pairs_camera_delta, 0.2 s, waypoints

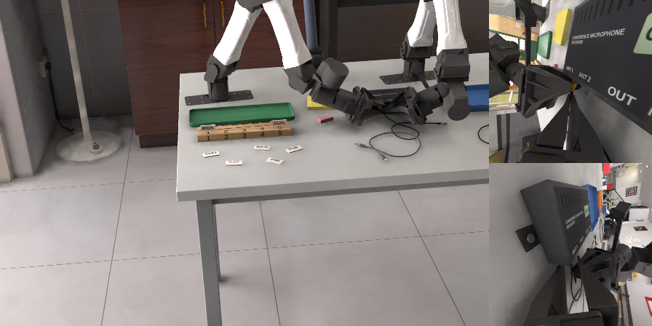R 365 -151 1964, 94 30 19, 35 -84 -42, 24. L 379 -142 1943, -87 40 28, 49 75 45, 4. Camera 1624, -5 -88 -48

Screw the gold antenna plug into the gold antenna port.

R: position x=-1 y=+0 z=+0 rotation rx=+0.2 ry=+1.2 rz=-2.2 grip=-24 | L: position x=+0 y=+0 z=+0 rotation rx=+0.0 ry=+0.0 rz=-0.1 grip=-4
